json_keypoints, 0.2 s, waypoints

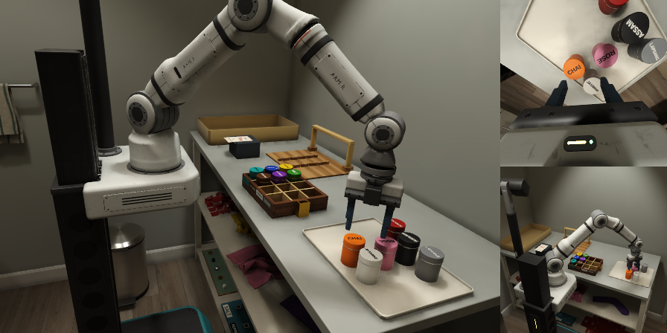R 461 -452 115, 0 0 -100, 72 -70 0, 64. Base. Camera -27 -955 497, 35 87 -36, 93 -36 4
{"arm": {"points": [461.3, -452.9, 235.5, 431.0, -423.2, 115.7, 491.2, -481.5, 115.3]}, "base": [0.0, 0.0, 0.000]}

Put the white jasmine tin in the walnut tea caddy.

{"arm": {"points": [456.9, -481.9, 221.2, 426.8, -452.9, 101.2, 486.9, -511.3, 101.3]}}
